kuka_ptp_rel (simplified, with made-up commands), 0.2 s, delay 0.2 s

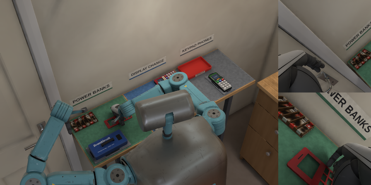R joints 90 13 -100 97 42 -80 95, 527 -2 3, 1 0 -100, 100 -4 1, 33, tips 16 14 109, 16 80 110, 6 44 67. L joints 121 69 -67 123 91 -101 52, 413 299 324, 0 0 -100, -100 0 0, 96, tips 15 12 123, 21 -106 124, 4 -106 125. Torso joints 285. Base. Camera -582 491 1551, 58 -33 -74, -53 -84 -4

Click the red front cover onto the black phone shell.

R: PTP_REL {A1 0.42, A2 0.14, A3 0.46, A4 0.17, A5 0.51, A6 -0.32, A7 -0.40}
R: GRIP(17.7)
